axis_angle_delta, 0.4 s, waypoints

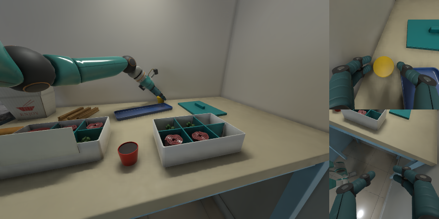R 404 -235 96, 33 56 -76, 93 -34 16, 39, tips 0 -29 146, 12 27 146, -12 28 147. L 709 398 46, 68 -26 -68, -49 -86 -17, 57, tips 0 38 146, 12 -36 147, -12 -36 147. Base. Head 32 20. Camera 187 49 195, 80 49 -35, 53 -85 0

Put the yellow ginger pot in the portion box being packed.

right position: 0.0 0.1 -0.1; rotation: 0.24 0.97 0.08 0.1; gripper: 4.0; thumb: 0.0 0.0 -0.1; index: 0.0 0.0 0.0; middle: 0.0 0.1 0.0
left position: 0.3 -0.1 -0.4; rotation: 0.16 0.98 0.16 5.9; gripper: 5.7; thumb: 0.0 0.0 0.0; index: 0.0 0.0 0.0; middle: 0.0 0.0 0.0
base: 0.0 0.0 0.0
